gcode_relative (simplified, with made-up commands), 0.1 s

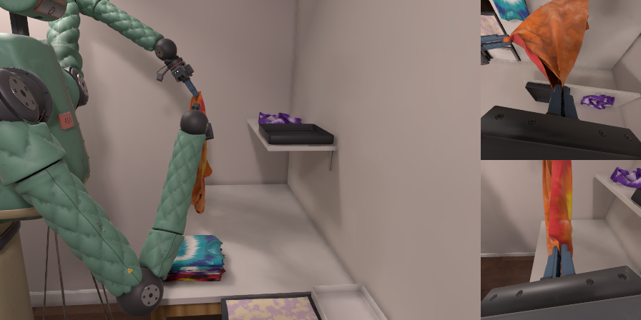R 525 211 1188, 11 87 -47, 98 -1 20, 4. L 532 407 1344, 55 -17 -82, 27 96 -2, 3. Base. Camera 442 -1033 1472, 19 94 -27, 98 -19 2

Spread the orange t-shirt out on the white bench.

T1 G91 G1 X-0.2 Y-4.7 Z5.1 A-0.3 B2.2 C-1.0 S6.0
T2 G91 G1 X0.0 Y0.0 Z0.0 A0.0 B0.0 C0.0 S0.4
